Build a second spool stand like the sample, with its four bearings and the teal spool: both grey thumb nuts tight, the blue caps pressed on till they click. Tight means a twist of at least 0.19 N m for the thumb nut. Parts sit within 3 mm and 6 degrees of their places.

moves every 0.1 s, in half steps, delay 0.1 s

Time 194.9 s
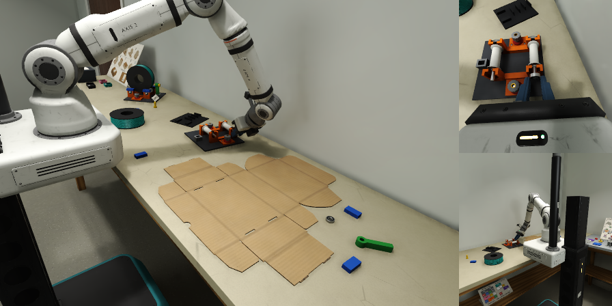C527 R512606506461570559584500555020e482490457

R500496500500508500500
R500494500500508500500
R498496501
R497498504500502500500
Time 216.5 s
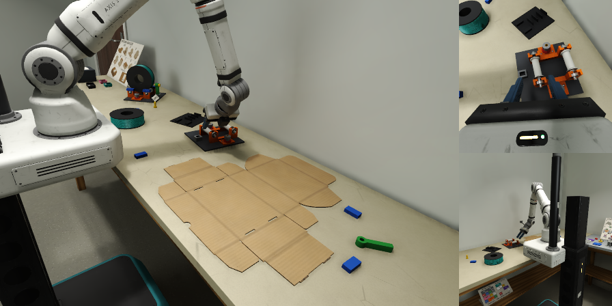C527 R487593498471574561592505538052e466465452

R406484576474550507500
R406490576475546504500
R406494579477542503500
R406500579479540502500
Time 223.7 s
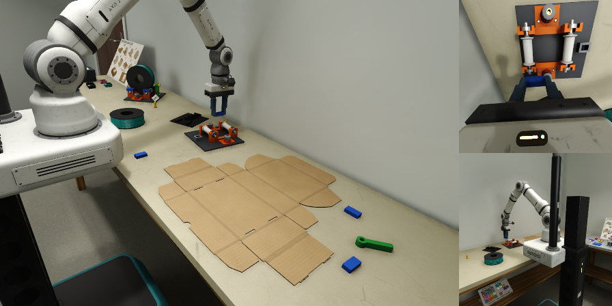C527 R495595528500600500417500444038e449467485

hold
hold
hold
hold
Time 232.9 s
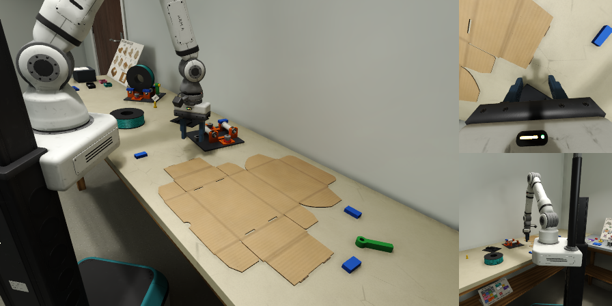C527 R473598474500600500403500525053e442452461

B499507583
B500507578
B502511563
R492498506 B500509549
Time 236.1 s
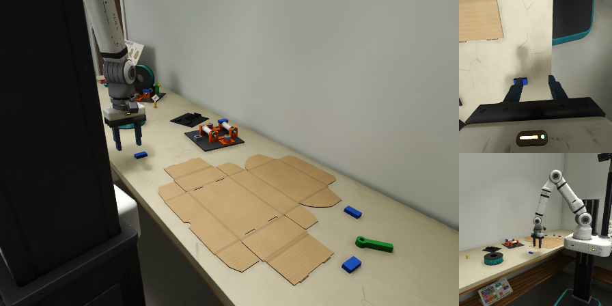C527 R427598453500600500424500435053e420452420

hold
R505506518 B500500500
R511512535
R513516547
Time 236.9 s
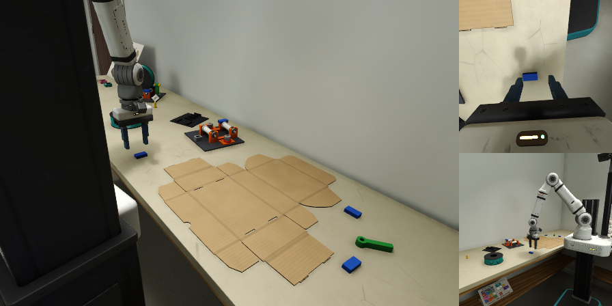C527 R430602464500600499424500435053e422459428

hold
R501498502
hold
hold
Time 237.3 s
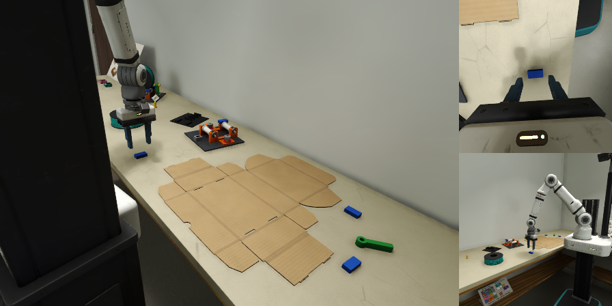C527 R431602466500600500424500435053e422459428

hold
hold
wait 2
R499522498
R499542498
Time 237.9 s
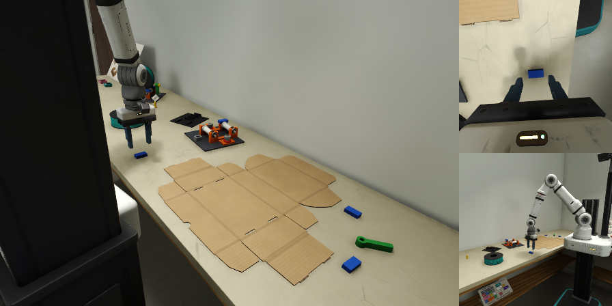C527 R431602466500600500424500435053e422459428

R500552500
R500544500
R499528498
hold
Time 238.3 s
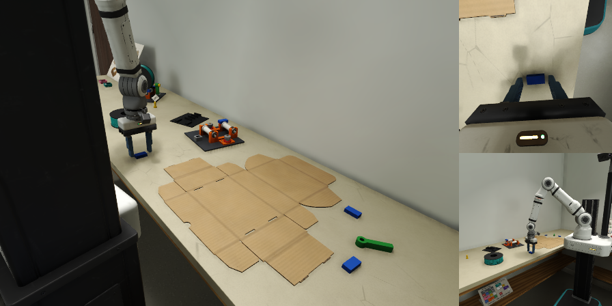C527 R431611466500600500424500435053e423466434

hold
R502498499500500500460
R502500499500500500460
R500500500500500500460
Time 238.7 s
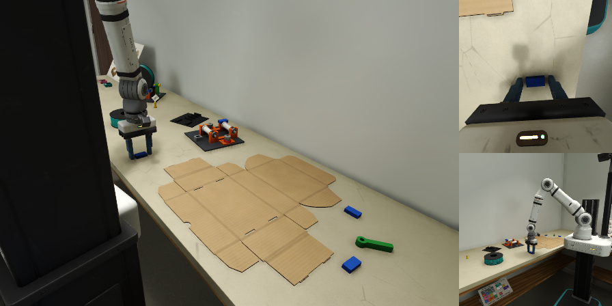C527 R431613466500600500424500435053e423467435

R500500500500500500460
R500498500500500500460
R500500500500500500490
R500500500500500500490
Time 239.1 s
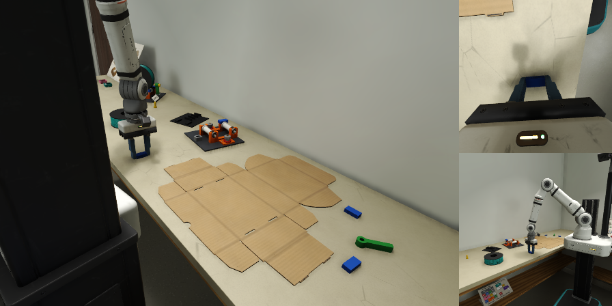C527 R431613466500600500424500435038e423467435

R500500500500500500490
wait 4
R500478500
R501458502
R514452513
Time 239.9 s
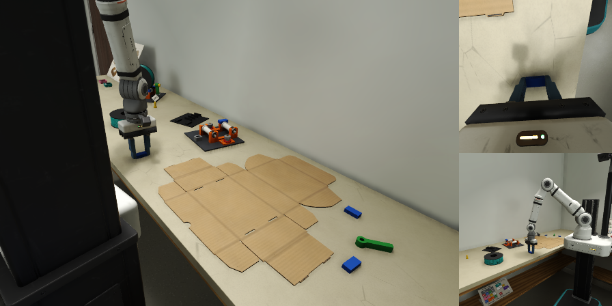C527 R431612466500600500424500435038e423466434

R530458527
R552460552498498501500
R569456568
R582458579500498500500
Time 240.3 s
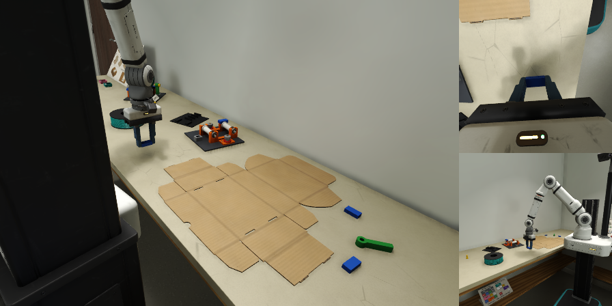C527 R437602472500600500424500435038e425461430

R586460584
R584466583500498500500
R578470576
R564482562502498499500
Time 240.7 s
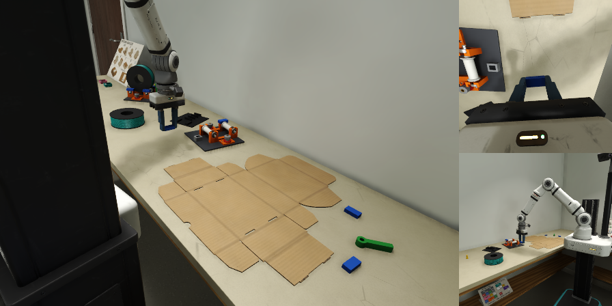C527 R454594488500600499425499434038e433465431

R546492546502498499500
R525498523
R509500509
hold
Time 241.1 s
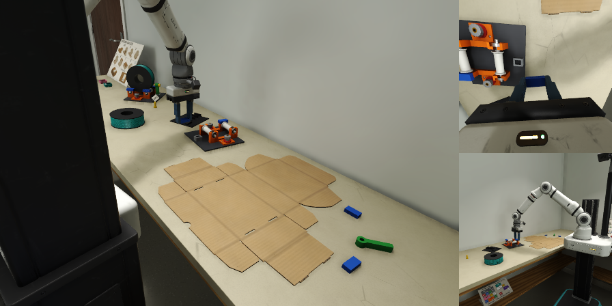C527 R464592498500600500426500433038e437471434

hold
hold
B500500499
B500500489
B500500471
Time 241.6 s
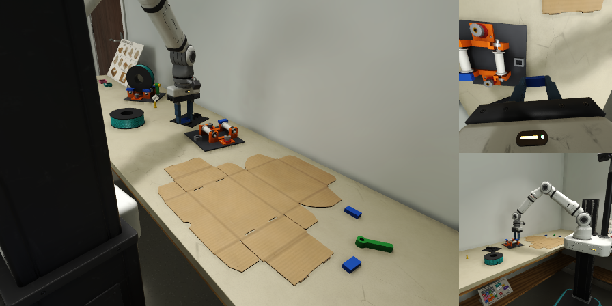C527 R464592498500600500426500433038e437471434

R502500499 B500500451
R504500500 B500500438
B501499437
R502500499 B501499449
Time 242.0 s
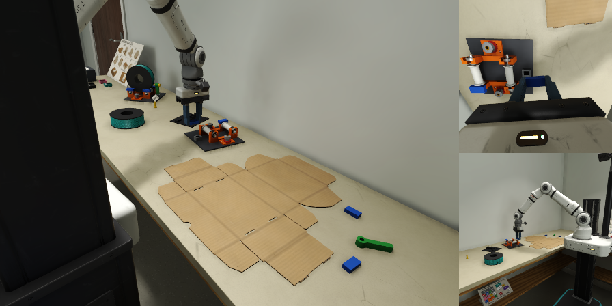C527 R475592494500600500421500439038e444471432

hold
R497500499
hold
R496500502
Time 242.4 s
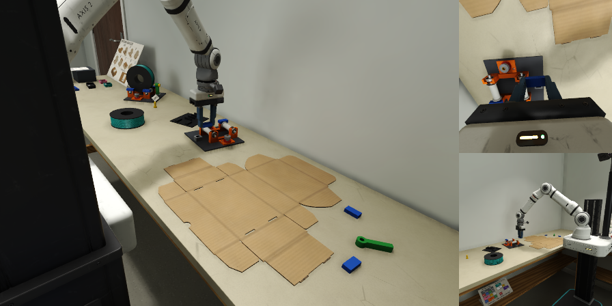C527 R485592490500600500417500445038e449471431

hold
hold
hold
hold
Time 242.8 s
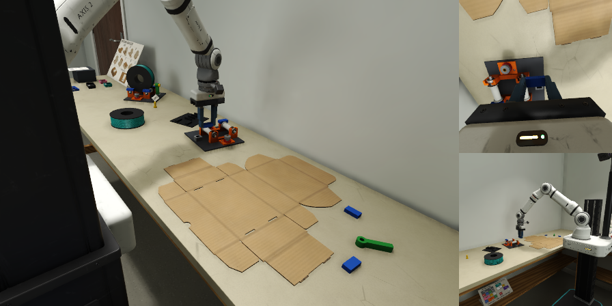C527 R486592489500600500416500445038e450471431

R507494510 B500500500
R516488521
R523494531
R525506534
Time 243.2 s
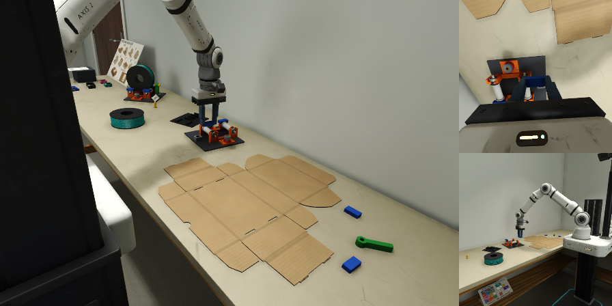C527 R487591491500600500416500445038e450472431

R522518529
R516520521
R508514511
hold
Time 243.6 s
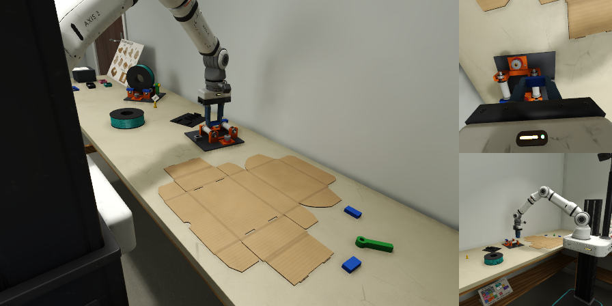C527 R492594498500600500416500445038e453479435

hold
hold
hold
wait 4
R499510498510502502500
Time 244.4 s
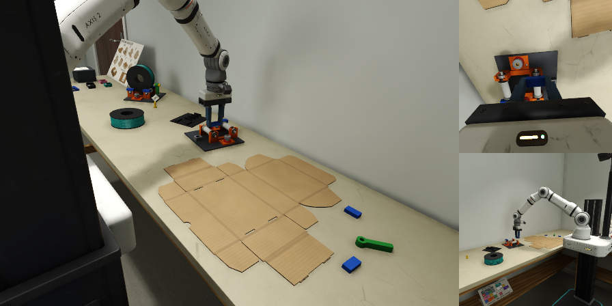C527 R492594498500600500416500445038e453479435

R496522497517502502500
R497526495522500502500
R496524497520500503500
R499518498
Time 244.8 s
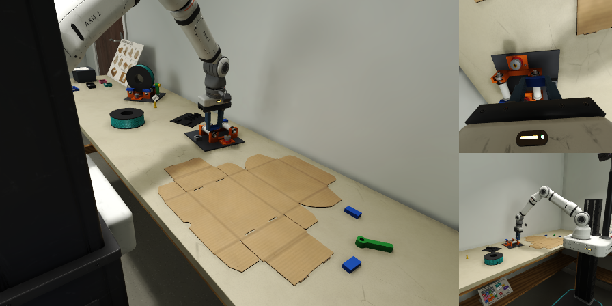C527 R491599497498599513416506446038e455477433

R500512500
R500508500
R500506500502500499500
R499502503
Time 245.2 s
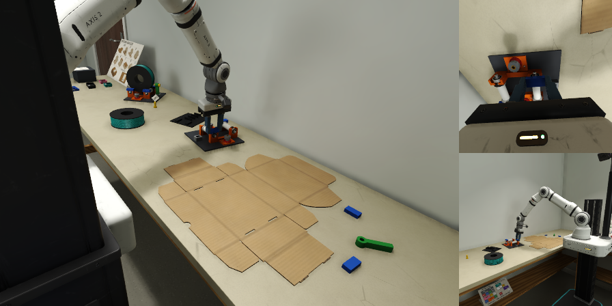C527 R491601497498599515416506446038e455478433

R501500506
R502500508
R502500508498500501500
R501500506492500497500
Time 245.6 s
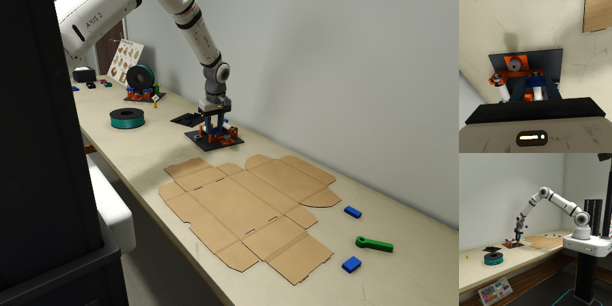C527 R492601498498599514416506446038e455479434

R501502506485500497500
R500504504483500498500
R500504504485500497500
R501504502489500497500
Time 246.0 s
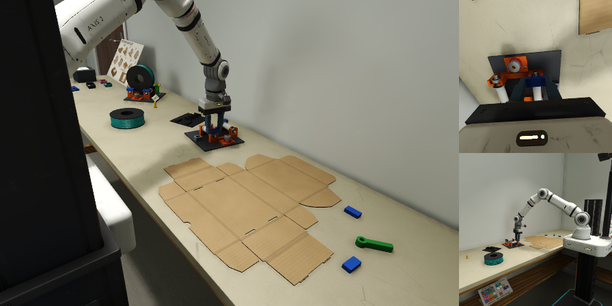C527 R492601498499600504416501446038e455481436

R500504500
R500508500
R500510500
R500512500
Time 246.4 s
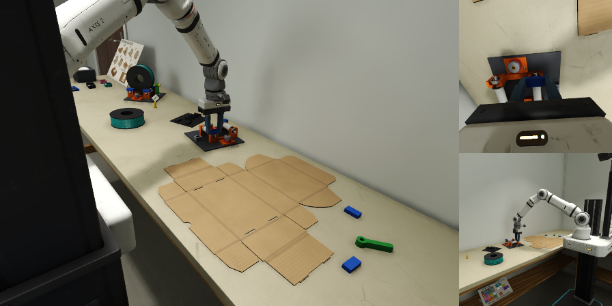C527 R492602498500600500416501446038e454483437

R500516500
hold
hold
R500508500
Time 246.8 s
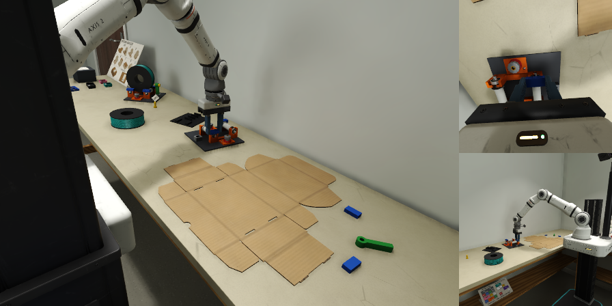C527 R491602498501600500416501446038e454483438

R500502500500500500511
hold
R500500500
hold
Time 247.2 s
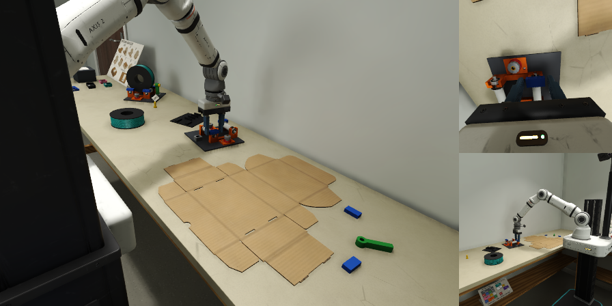C527 R491602498501600500416500446049e454483438

hold
hold
R500480500500500500504
R503462496500502500500
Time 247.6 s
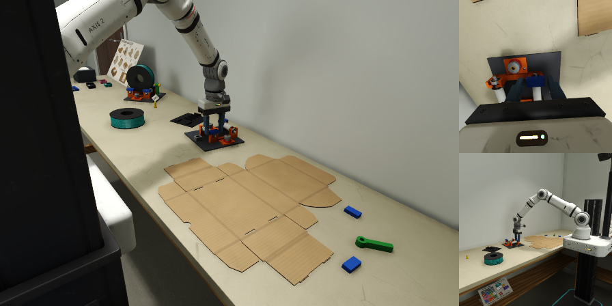C527 R491602498500600500416500446049e454483438

R518454482500508500500
R537462463500516500500
R562472441500524500500
R578480425500532500500
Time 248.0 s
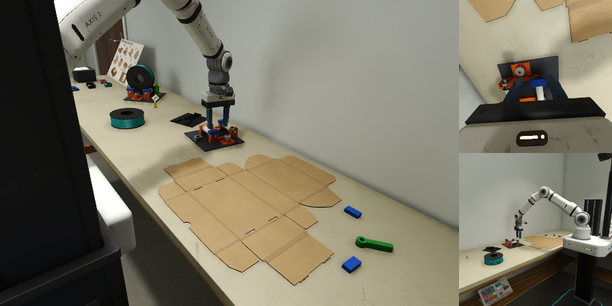C527 R497594493501600500412501452053e455478433

R586488414500536500500
R590494413500538500500
R591500410498538501500
R593502411498538501500
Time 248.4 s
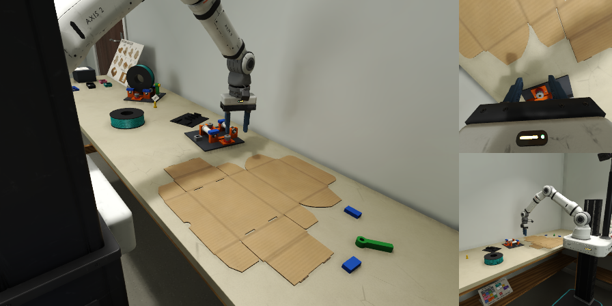C527 R514591475500600500403500476053e463474424

R593504411500538500500
R591504410500538500500
R591504410499538498500
R591504410499538498500
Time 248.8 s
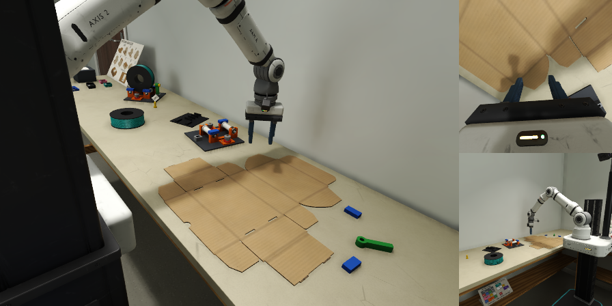C527 R533592457500600500400500504053e474475414

R592504412500538500500
R591504410500538500500
R592506412500538500500
R592506412499538498500
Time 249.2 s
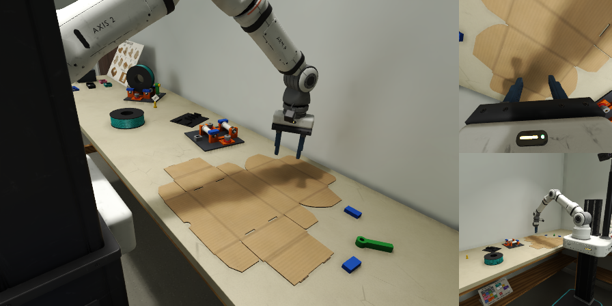C527 R552593438500600500405500531053e484480404

R591506410499538498500
R591508410498538501500
R591510410500538500500
R590516413500538500500
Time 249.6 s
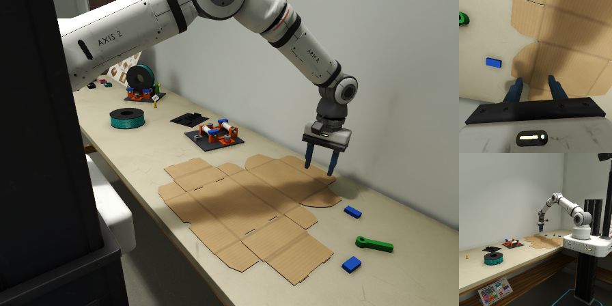C527 R570595420499600500417499555053e493488395

R584522418499534498500
R575528427499530498500
R555532446499524498500
R536530465500516500500
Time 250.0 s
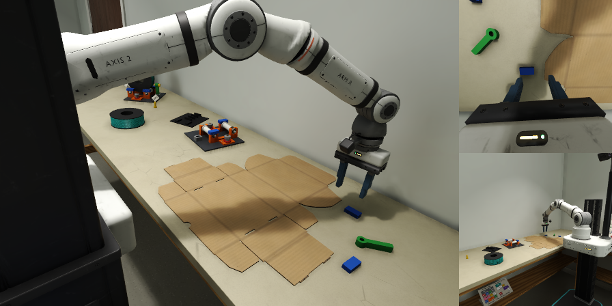C527 R587599403500600500432500574053e502503386

R517520485
hold
R500498500499500498500
hold
